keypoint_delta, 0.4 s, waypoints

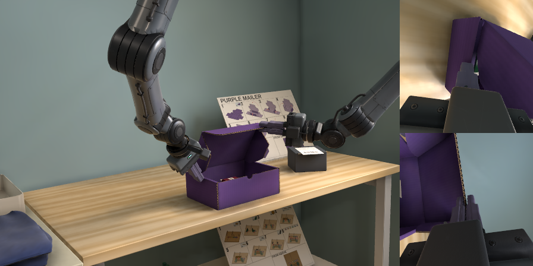R 185 231 1373, -93 -8 35, 5 -99 -9, 6. L -22 360 1302, 33 78 53, 67 -59 45, 0. Base. Camera 450, -1 17 98, 100 4 0

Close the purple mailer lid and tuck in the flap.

R499501501500506501502486499 L501506500501499499494504495 B500500500
